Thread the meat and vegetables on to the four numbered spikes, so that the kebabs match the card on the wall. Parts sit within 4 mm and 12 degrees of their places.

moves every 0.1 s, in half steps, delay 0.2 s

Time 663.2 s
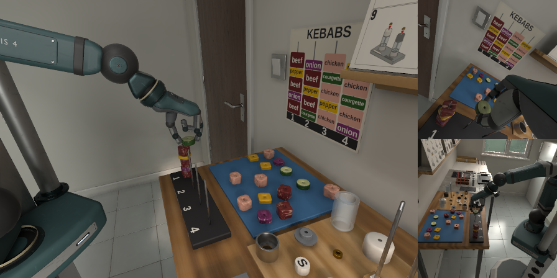C525 R482560381498599516599499515017t515525624i515571626m506544565e375489334

hold
hold
R501504498
R501508496
R501514496500502500500
R501522498
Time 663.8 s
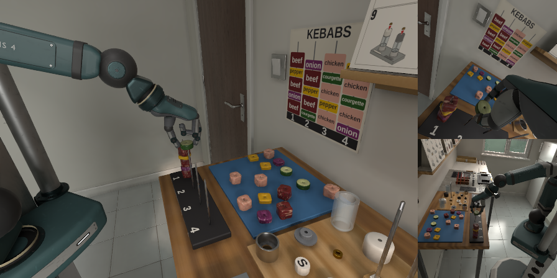C525 R481562380497599515599500515017t515525624i515571626m506544565e374489334

R501530498504506499500
R501534498508512501500
R499544497515518501500
R499554497517522500500
R499564496519524500500
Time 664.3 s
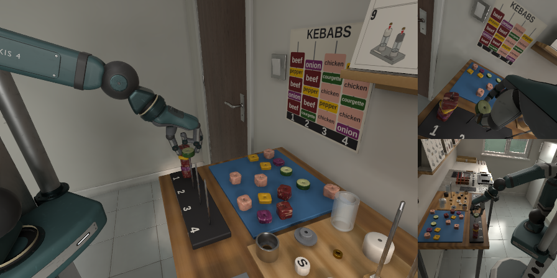C525 R482568379498598518599500510017t515525624i515571626m506544565e375489335

R499570496519524500500
R499576497513516498500
R499576497
R499564497
R500548500
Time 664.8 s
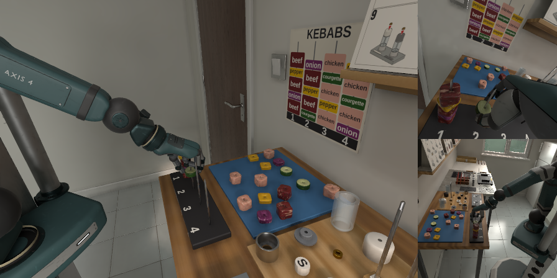C525 R482585379503594533600500492017t515525624i515571626m506544565e381489337

R500526500
hold
hold
hold
Rt500503499i500497499
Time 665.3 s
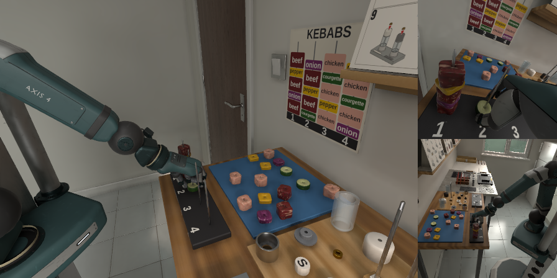C525 R482595379503594533600500492017t515525624i515571626m506544565e388489339

R500502500t499500500i500499500
Rt500498500i500502500
R500496500t500496500i500504500
R498480499t500492500i500507500m500500502
R498460499i500505500m500500505
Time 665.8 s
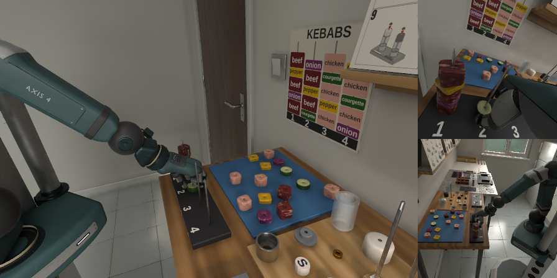C525 R482595379503594533600500492019t515524625i515572626m506544565e388490339

R500436500i500502500m500500506
R502416501m500500506
R500402500
R500394500
R508392496500502500500m500500501
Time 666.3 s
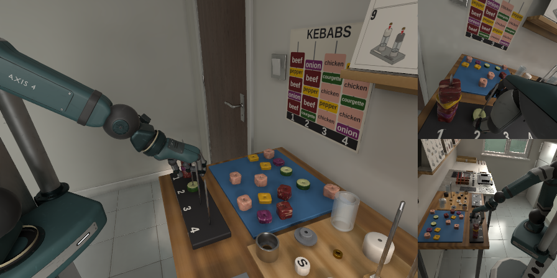C525 R482583379503594533600500492029t514516625i515578626m506544572e380489336

R520402490499504502500
R549440475499510502500
R578484460500514500500
R593518452500516500500
R594534451500516500500
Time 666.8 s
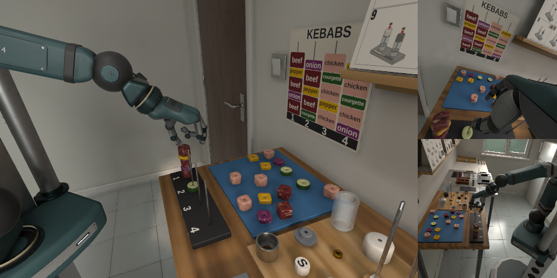C525 R486559377504594533599500488030t515516625i515578626m506544574e373489334

R590546449501516498500
R589552451501514498500
R588556450501512498500
R585558452499512497500
R583560451499510497500
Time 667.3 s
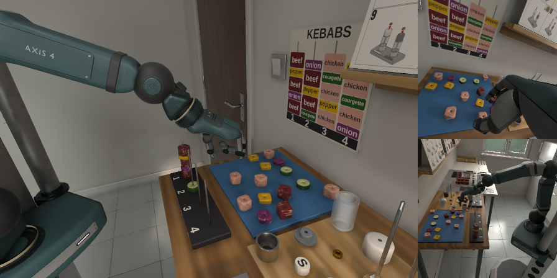C525 R509567365508594533597501475030t515516625i515578626m506544574e394490338

R582560453501510498500
R575560457501510498500
R564556463500508500500
R546544472
R530534481499502497500
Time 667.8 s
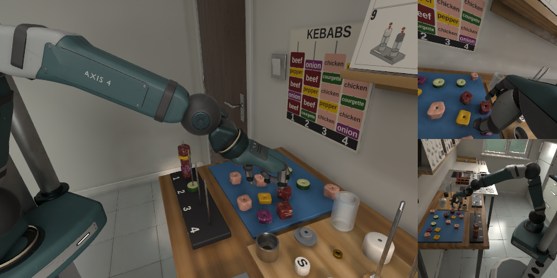C525 R531582355511594532594501466030t515516625i515578626m506544574e416497339

R515518488
R504508495501502498500
hold
hold
R501522498t501505500i500495500
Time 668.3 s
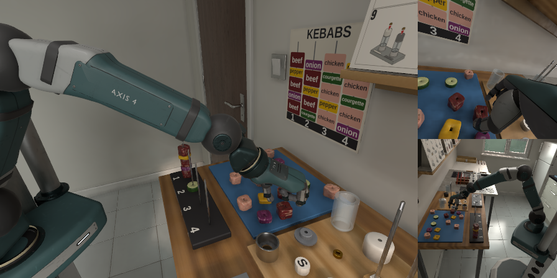C525 R538589350512594531593500464030t515516625i515578626m506544574e424502338

R499542497
R498536499t500505500i500495500
Rt500505500i500495500
R500500500t500504500i500495500
Rt500504500i500494500
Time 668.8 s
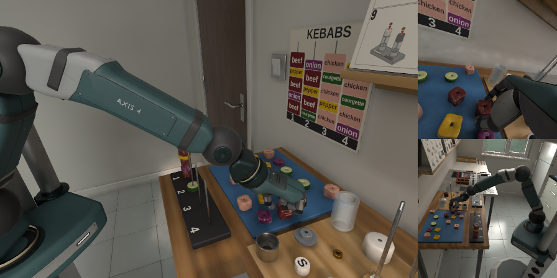C525 R538595350512594531593500463023t515520625i515573626m506544574e426503338

Rt500501500i500498500
Rt500505499i500495499m500500499
Rt501507498i501494498m500500497
hold
R497496501t500508499i501493499m500500497
